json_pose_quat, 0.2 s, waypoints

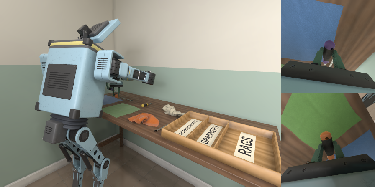R 332 -82 955, -1 0 -100, -65 76 1, 33. L 581 168 953, 4 -21 -98, 95 -31 10, 31. Base. Camera -687 -756 1246, 90 38 -22, 40 -92 2
{"right": {"position": [0.332, -0.082, 0.955], "rotation": [0.003, 0.347, -0.938, -0.003], "gripper": 0.033}, "left": {"position": [0.581, 0.168, 0.953], "rotation": [0.097, 0.808, 0.580, -0.045], "gripper": 0.031}, "base": [0.000, 0.000, 0.000]}

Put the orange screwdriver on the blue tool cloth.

{"right": {"position": [0.339, -0.033, 0.951], "rotation": [0.004, 0.391, -0.920, -0.003], "gripper": 0.025}, "left": {"position": [0.577, 0.192, 0.951], "rotation": [0.089, 0.807, 0.582, -0.055], "gripper": 0.023}}
